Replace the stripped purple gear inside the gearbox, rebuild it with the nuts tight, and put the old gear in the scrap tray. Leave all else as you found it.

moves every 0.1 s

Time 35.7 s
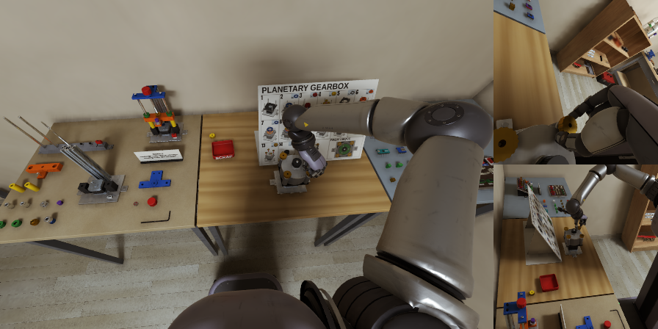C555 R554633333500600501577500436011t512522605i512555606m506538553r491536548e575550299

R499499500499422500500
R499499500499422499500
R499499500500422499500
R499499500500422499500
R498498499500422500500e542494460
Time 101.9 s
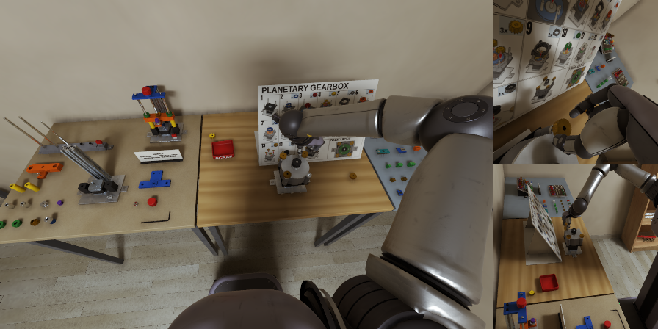C555 R553630352500600500596500526018t513518605i513560605m505537553r492536547e574547298

R497499498500576500500t499500500m500498506r500498505
R497500498500576500500m500499506r500498506
R498500498500575500500m500500505
R498499498500575500500r500500503
R499499499500575500500i500499500r500500502
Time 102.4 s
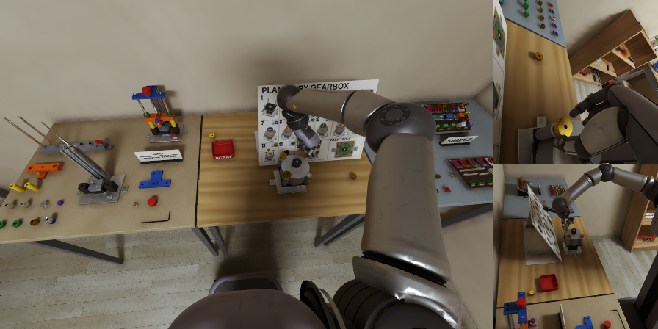C555 R552630351500600500567500426018t513518605i513561605m505536561r492534554e563557306

R499499499500576500500m500501501
R499499499500576500500
R499498499500576500500m500500501
R500498499500576500500
R500498499500576500500
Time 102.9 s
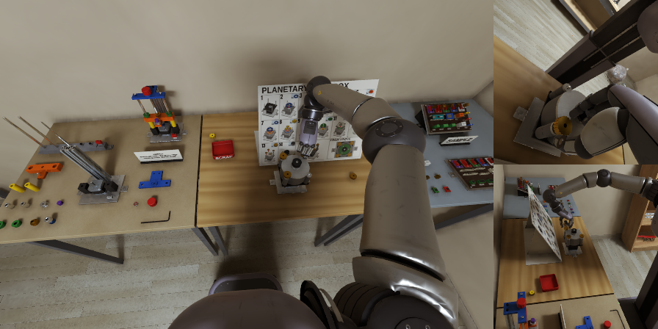C555 R552630352500600501476501403018t513518605i513560605m505537562r492534555e568565305

R500499499500576500500
R499500499500576500500
R499501499500576501500
R498503498500576501500
R498504498501573502500
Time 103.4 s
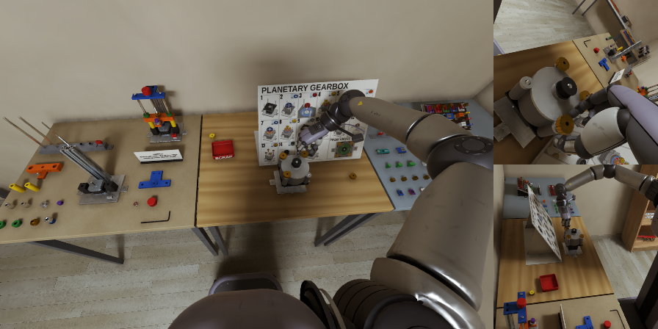C555 R552631352502600500401502488018t513518605i513560605m505536562r492534555e589560291

R497503498501552502500
R497501499501528502500
hold
R498500500
hold
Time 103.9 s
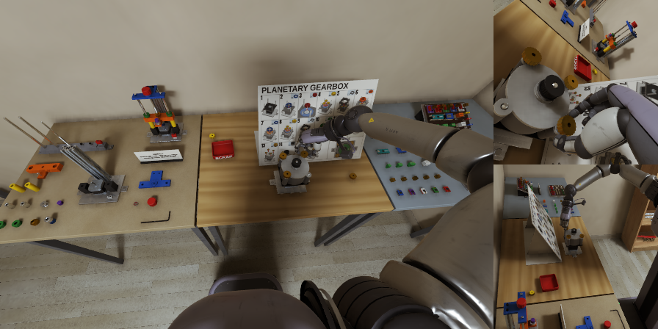C555 R552632352500600500406500533018t513518605i513560605m505536562r492534555e596558283

hold
Rt500506500i500495500
hold
Rt500506500i500494500
Rt500501500i500494500
Rt500504499i500495499
Rt500509497i501492497m500500498r500500498
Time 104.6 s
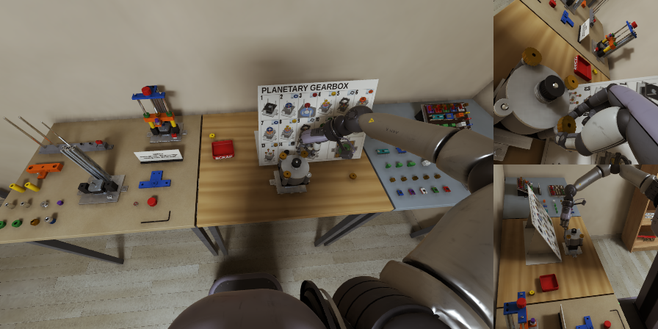C555 R552632352500600500406500533012t513522605i512556606m505536562r492534555e596558283

Rt501512497i502490497m500500497
Rr500500497
R500499499500487500500i502489497m500500497
R500499499500463499500i501489497m500500497r500500498
R499499499500441499500r500500498
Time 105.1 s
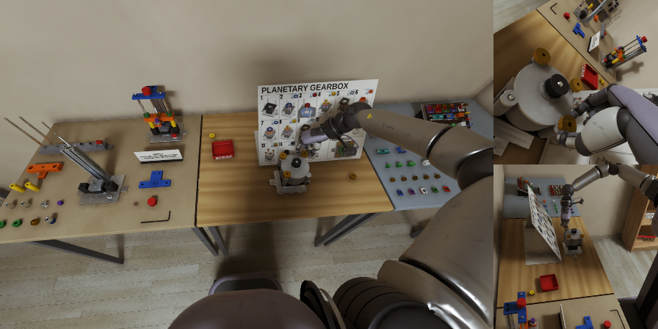C555 R552632352501600500401501511010t513524604i513556606m505536558r492534552e595559285

R499499499500429500500
R499499499499424501500m500500497r500500498
R499499499499422501500
R499499499499422500500t499509498r500500498
R499499499499422500500m500501498r500501498
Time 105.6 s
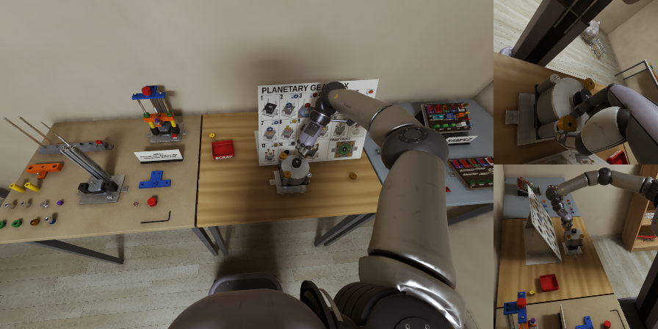C555 R552632352500600501445501417010t513524605i512556605m506536555r492534549e574565302

R499499498499422499500
R499498499499422499500
R500498499499422499500
R500498499499423499500t500511497m500500499r500501499
R500499499499423500500
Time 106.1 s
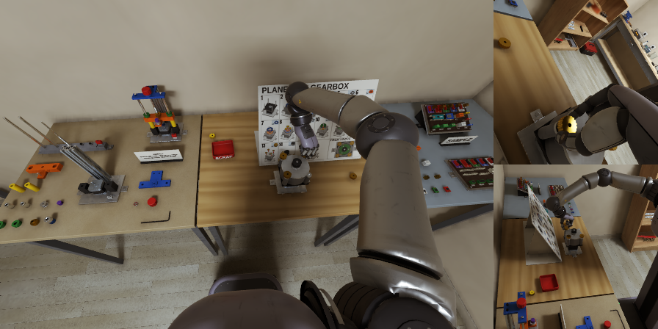C555 R552632351500600500551500414011t513523605i512555605m506537553r492535548e563562307

R500499499499422500500
R500499499500422500500
R499499499500422499500
R499499499500422499500
R499499500499422499500
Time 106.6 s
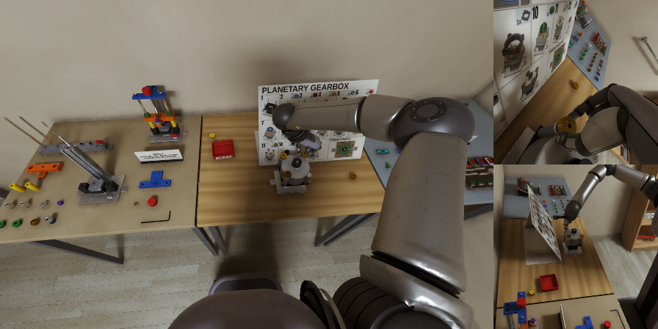C555 R553632352500600501600500498011t512522605i513555605m506537552r492536547e570551302

R499499499499422500500
R499499499499423500500
R499499499500423500500
R499499499500422500500
R498499499501435500500
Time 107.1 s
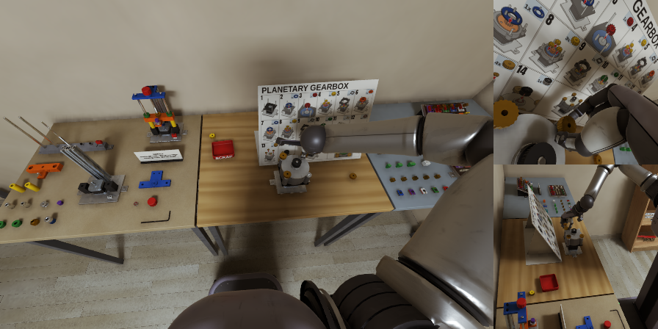C555 R552632352500600499536501593011t513522605i513555605m506537552r492536547e587546288

R499498499501459500500
hold
hold
R499499499
hold
hold
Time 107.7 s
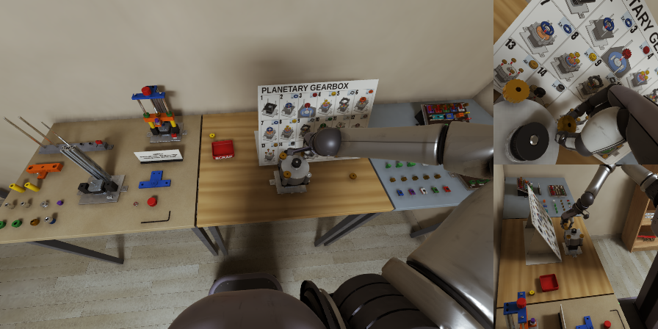C555 R552632352500600500511500599011t513523605i512555605m506537552r492536547e592546283

R499499499500506500500t499508498i501491498
R499498499500515500500t500503499i501497499
R499496500500533500500t500499500i500501500e486499515
R500494500500550500500t501498500i500502500e475497524
R500493500500562500500t501497500i500503500e465498531
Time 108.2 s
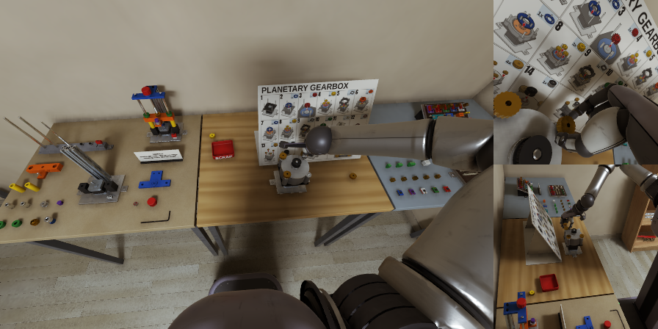C555 R552632352500600500534500594013t512521605i513557606m506537552r492536547e588545287

R499493499500568499500t501497500i500504500e460499533
R498495499500570499500i500503500
R498497498500570499500m500500502r500500501
R498499498501570499500m500500505r500499504
R498499498501570500500t499500500
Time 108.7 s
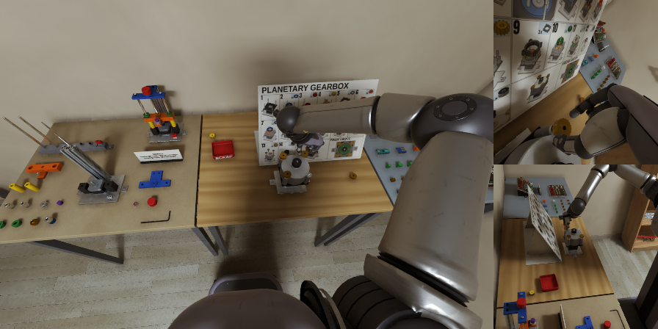C555 R553630352500600500597500525018t513518605i513560606m506537553r492536547e572547300

R498499498500570500500m500500505r500499505
R498499498500570500500m500500505r500499505
R498499499500570500500
R498499499500569500500m500499503
R498499499500569500500m500500502r500500501
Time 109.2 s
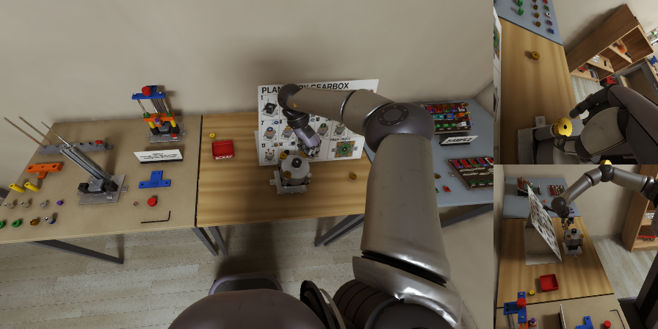C555 R552630352500600500572500430018t512518605i513561606m506537561r492534555e563557306

R499500499500570500500
R499501499500570500500
R500503499500570500500
R500504499500570500500
R500504499500566500500
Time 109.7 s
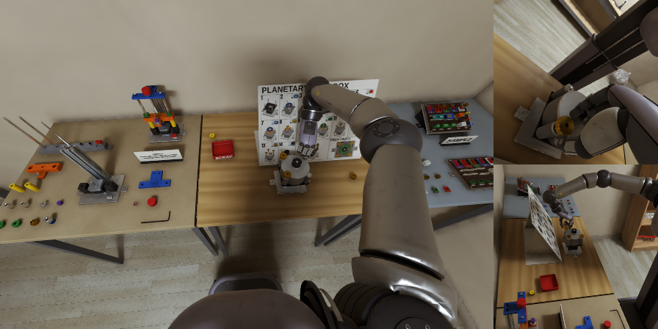C555 R552631352500600500480500402018t512518605i513561606m506537562r492534555e567565306

R499503498500548500500
hold
R498499499500510500500
hold
hold
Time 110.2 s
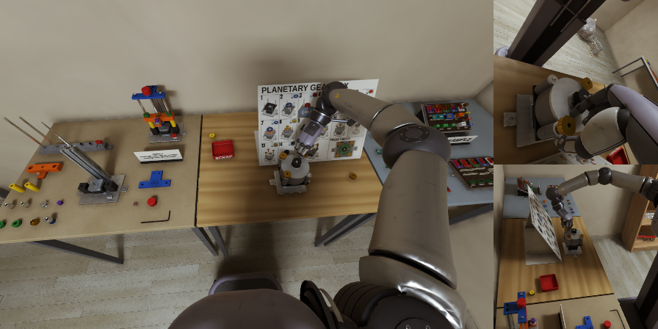C555 R552632352500600500433500425018t512518605i513561606m506537562r492534555e574565302

hold
Rt500506500i500494500
hold
Ri500494500
Rt500501500
Rt501505498i501494498m500500499
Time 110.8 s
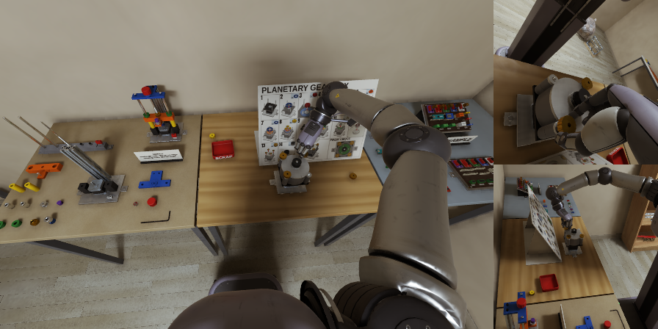C555 R552632352500600500433500426012t512522605i512556606m506537562r492534555e574565302

Rt501507498i501492498m500500497r500500497
R499500499500495500500t500508498i501491498
R500500499500485500500i501492498m500500497
R500500499500470500500m500500497r500500498
R499500499500454500500r500500498
R499499499500442500500
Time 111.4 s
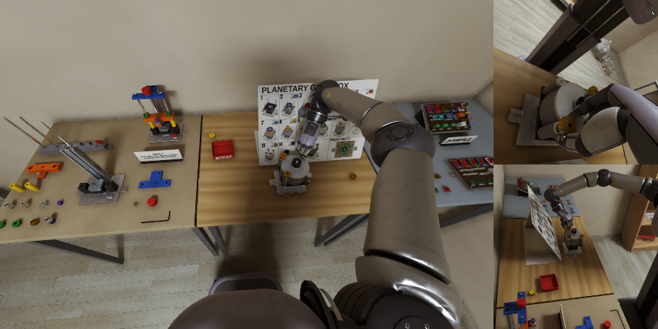C555 R552632352500600500450500413011t512523604i512556605m506537558r492534552e569566305

R499499499500436499500m500500497r500501498
R499499499500434499500
R500499499499433499500
R499499500499433500500
R500499500499433500500
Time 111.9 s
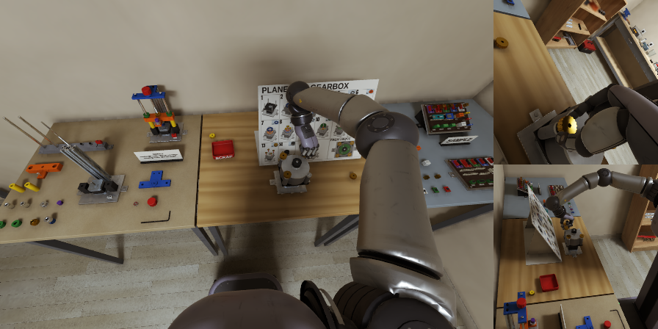C555 R552632351500600501539500408011t512522604i512555605m506537555r492535550e562561307

R499499500500437500500
R499499499500445500500
R499499499500452500500
R499499499500456500500
R499499499500457500500
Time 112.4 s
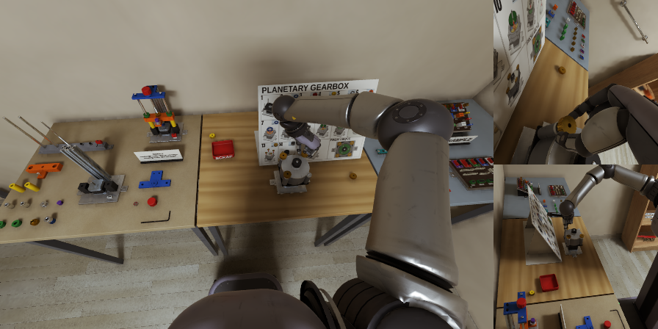C555 R552632352500600500596500473011t512522604i512555605m506537555r492535549e567552304

R499499499500458499500
R499499499500458499500
R499499499500458500500
R499499499500458500500
R499499499500458500500
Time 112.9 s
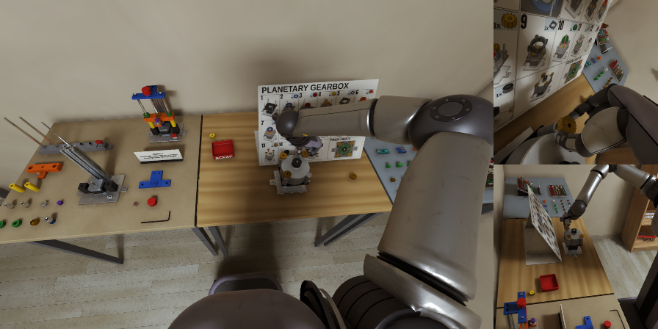C555 R552632352500600500594500534011t512522604i512555605m506537555r492535549e575547298

R499499499500458500500
R499499499500458500500
R499499499500459500500
R499499499500459500500
R499498499500466500500
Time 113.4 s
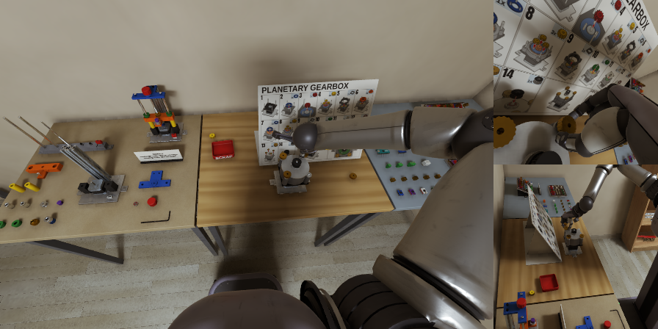C555 R552632352500600500558500581011t512522604i513555605m506537555r492535549e585545290

R499495499500478500500
R499492499
R499488499
R499488499
hold
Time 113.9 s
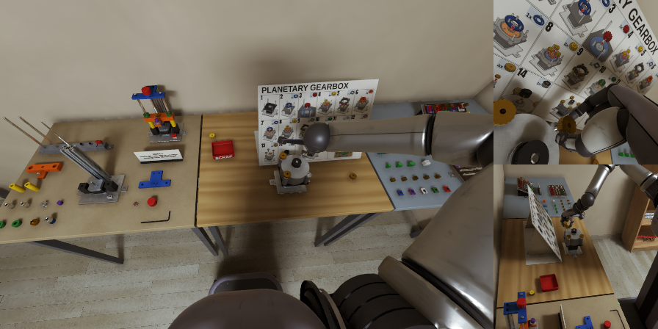C555 R552629352500600500542500591011t512522604i513555605m506537555r492535549e588543286

hold
R499498500
hold
hold
hold
R489493498500506500500
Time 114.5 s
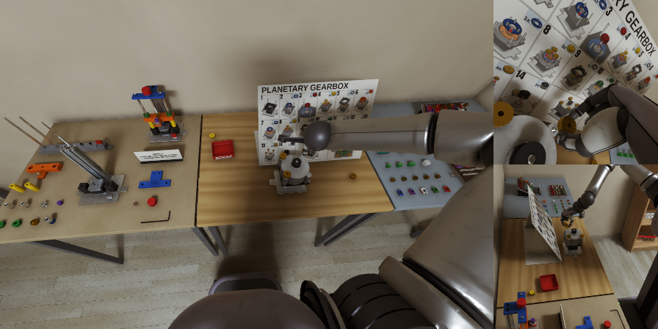C555 R552628352500600500542500591011t512522604i513555605m506537555r492535549e588543286

R476488496500512500500e483494513
R456490494500520500500
R438496491500526500500
R426502490500530500500
R420505489500532500500
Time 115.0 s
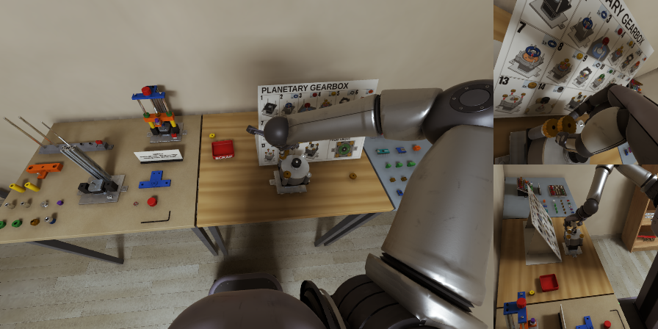C555 R531626349500600500569500572011t512522604i513555605m506537555r492535549e572541297

R418509488500533500500
R421515487500533500500
R434532488500532500500
R452549491500531500500
R472559494500529500500
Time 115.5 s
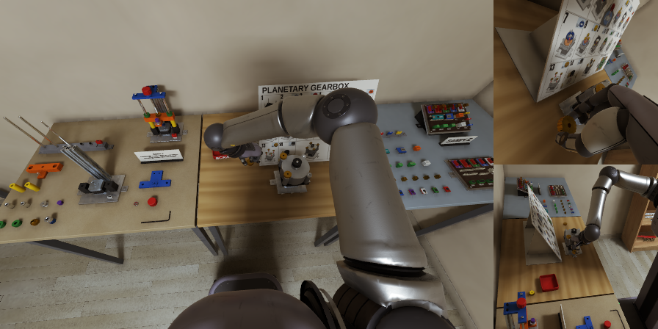C555 R504638345500600500594500533011t512522604i513555605m506537555r492535549e541552308

R488559497500526501500
R496553498501521501500
R500545499501515500500t502508498r500501499
R500534499501509500500
R500525499
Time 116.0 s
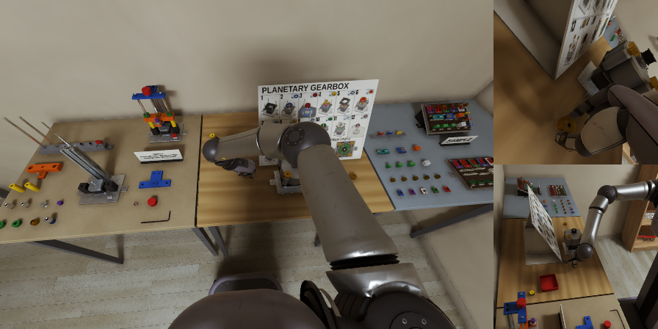C555 R502658345500600500600500508011t513522604i513555605m506537555r492536549e530570309

R500514499
hold
hold
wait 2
Rt500507499
R500500499
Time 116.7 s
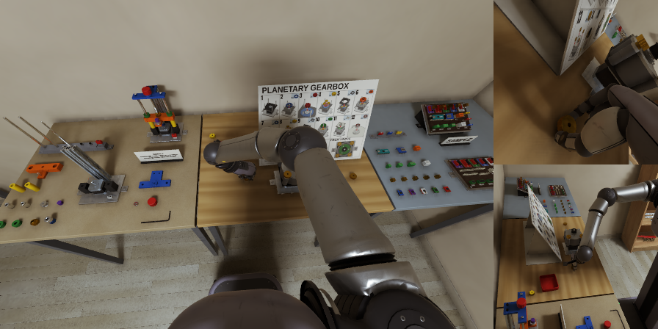C555 R502661345500600500600500508011t513522604i513555605m506537555r492536549e529573309

hold
hold
Rt500504499i501496499
Rt501500500i500499500
Rt500498500i500502500
Rt500497500i500503500
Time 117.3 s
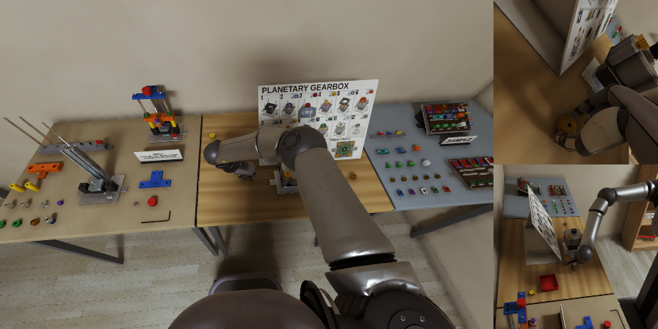C555 R502661345500600500600500508012t513522605i513556605m506537555r492536549e529573309

Rt500496500i500504500
Rt500495500i500505500m500500502r500499502
Ri500504500m500499505r500499504
R500499499t500498500m500500505r500498505
Rm499500505r500499504
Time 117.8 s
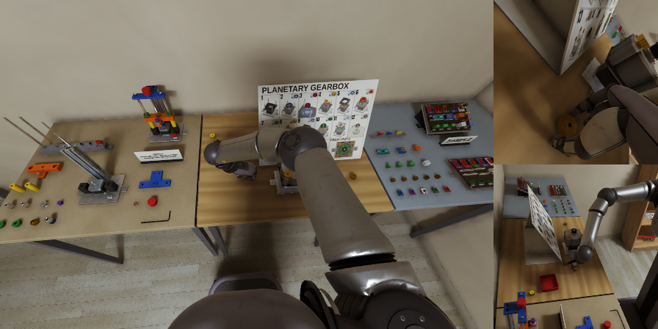C555 R502661345500600500600500508020t513516605i513562605m506536558r492535551e529573309

Rr500499503
Rm500500502
R500499500
R500492500500503500500m500500501r500500501
R500481499500507500500
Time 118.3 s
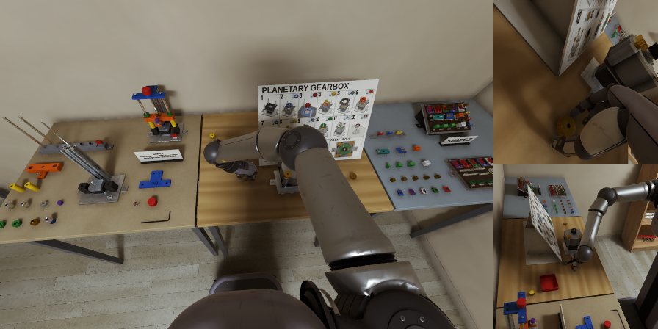C555 R503660345500600500600500506021t513516605i513563605m505537562r492534555e530573309

R500472499500521500500
R501467499500540500500
R502466500500557500500
R505466500500565500500
R509467500499569500500
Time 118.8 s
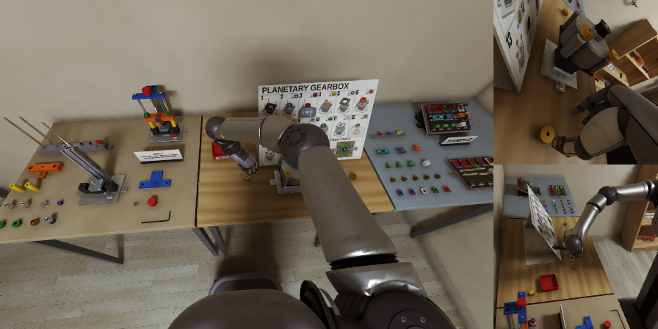C555 R504646345500600501582501443021t513516605i513563605m505537562r492534555e530571309

R514468501499569500500
R518471502499570500500
R523474503500570500500
R526476503500570500500
R528478503500570500500
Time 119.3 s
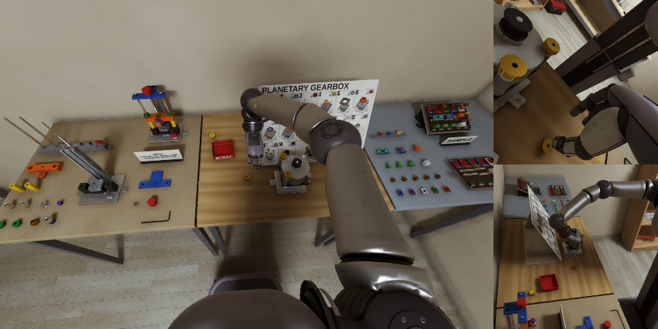C555 R511636346500600501506501400021t513516605i513563605m505537562r492534555e544570310

R529480503499570500500
R529481504499570500500
R529482504499570501500
R529482503500570501500
R529483503500570501500
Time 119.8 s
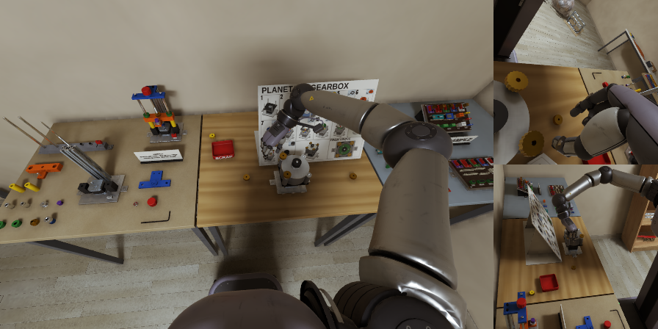C555 R525628349501600501413501451021t513516605i513563605m505537562r492534555e574563302

R529484503500570501500
R525489503500565501500
R518497502500556501500
R510503501500541502500
hold
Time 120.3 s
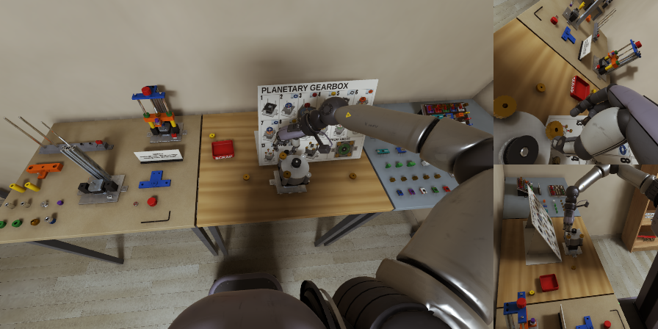C555 R533626350500600500404500529021t513516605i513563605m505537562r492534555e592556288

R501501500500510501500
hold
hold
hold
R499508500t500501500i500499500
R498517500500500499500t500506499i501495499m500500499r500500499
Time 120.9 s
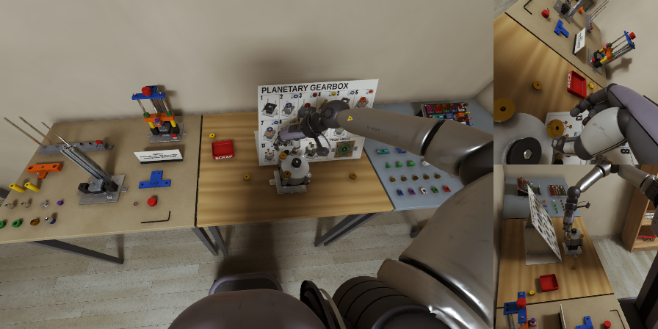C555 R534626350500600500406500534021t513516605i513563605m505537562r492534555e593556286

R498520500t500503500i500498500m500500501r499500500
R498518499t500505499i500496499m500500499r500500499
R499511499t499499500i499501500m500500501r500500501
hold
hold
